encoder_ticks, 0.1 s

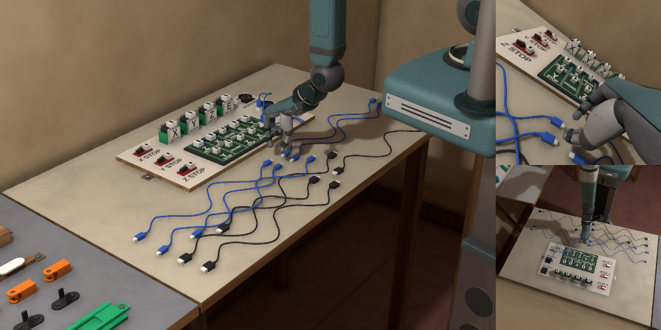R joints -13 59 123 -41 10, 495 122 51, 0 11 -99, 100 9 1, 10, tips 15 29 124, 15 64 125, 6 44 74. Torso joints 836. Base. Camera -654 1175 867, 67 -56 -49, -64 -76 -1
1899,2722,3452,1584,2162,10,15,29,124,15,64,125,6,44,74,836,0,0,2048

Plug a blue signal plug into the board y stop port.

1883,2736,3424,1600,2154,10,15,29,124,15,64,125,6,44,74,836,0,0,2048
